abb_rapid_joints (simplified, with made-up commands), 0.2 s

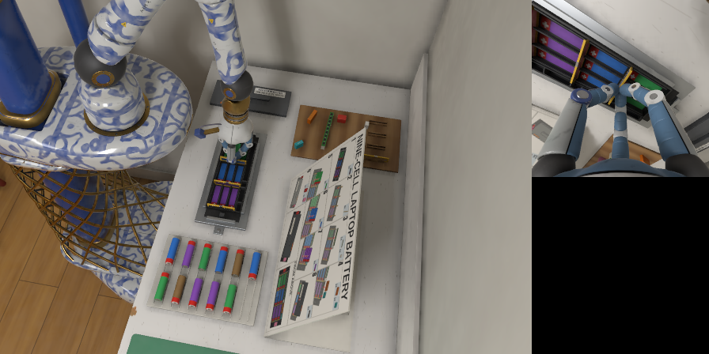R joints -25 33 -21 139 23 14 -106, 350 0 42, -4 -10 -99, 1 99 -10, 0, tips 0 -11 146, 6 4 146, -5 4 147. Torso joints 572. Base. Camera 546 -778 1213, -8 53 -85, 99 17 2
MoveAbsJ [-24.6,32.7,-21.2,138.5,23.0,14.4,-105.7], v10, fine, tool0;
g_MoveTo 0.0;
Set_thumb [0.0,-10.5,146.4];
Set_index [6.5,3.6,146.4];
Set_middle [-5.0,3.6,146.8];
Set_torso [571.9];
Set_base [0.0,0.0,0.0];

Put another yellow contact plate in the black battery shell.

MoveAbsJ [-22.9,32.6,-19.1,140.0,24.1,10.8,-106.5], v50, fine, tool0;
Set_thumb [0.0,-2.3,141.8];
Set_index [-4.1,-2.7,139.4];
Set_middle [6.0,-4.1,138.9];
Set_base [-0.1,0.0,0.0];
